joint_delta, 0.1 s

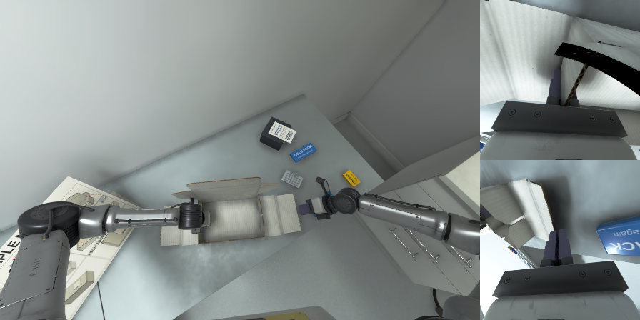R joints 31 70 -82 112 91 -32 23, 297 -275 52, 0 60 -80, -1 -80 -60, 2. L joints 55 38 -111 116 43 -69 92, 300 146 22, 0 0 -100, -1 -100 0, 3. Torso joints 443. Base. Head -6 66. Camera 219 -6 789, 40 -4 -91, -11 -99 0

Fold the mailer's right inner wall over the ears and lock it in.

R466472513453599527382504 L496498498496496503500497 B500500500 E501500
